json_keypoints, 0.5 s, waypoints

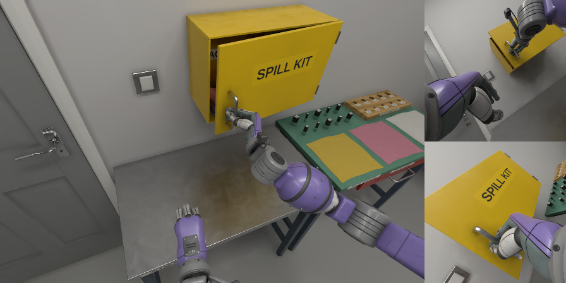R 753 55 400, 87 50 0, 50 -87 0, 0, tips 15 44 122, 22 50 126, 4 45 123, -11 44 120. L 534 255 251, 70 -12 -71, -70 11 -71, 22, tips 15 -28 124, 21 -65 125, 4 -66 125, -12 -66 122. Base. Camera 258 321 824, 65 -28 -70, -37 -93 2
{"right": {"points": [648.9, -5.6, 399.5, 747.7, 63.2, 399.9, 757.7, 45.9, 400.0], "thumb": [15.3, 43.7, 122.5], "index": [21.6, 49.9, 125.6], "middle": [3.9, 44.5, 122.8], "ring": [-11.3, 43.5, 120.0]}, "left": {"points": [450.3, 269.0, 336.1, 519.4, 257.3, 236.4, 548.9, 252.4, 266.4], "thumb": [15.0, -28.1, 124.1], "index": [21.0, -65.1, 125.4], "middle": [3.7, -65.8, 125.2], "ring": [-12.3, -66.1, 121.6]}, "base": [0.0, 0.0, 0.000]}

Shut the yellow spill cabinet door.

{"right": {"points": [661.8, -4.9, 399.3, 760.8, 63.8, 399.0, 771.0, 46.0, 398.9], "thumb": [20.5, 66.3, 111.5], "index": [18.8, 30.5, 116.4], "middle": [4.5, 41.3, 120.9], "ring": [-11.3, 43.4, 119.9]}, "left": {"points": [450.1, 268.6, 336.6, 519.2, 256.8, 236.9, 548.7, 252.0, 267.0], "index": [20.9, -65.0, 125.6], "middle": [3.6, -66.1, 125.3], "ring": [-12.3, -66.1, 121.2]}}
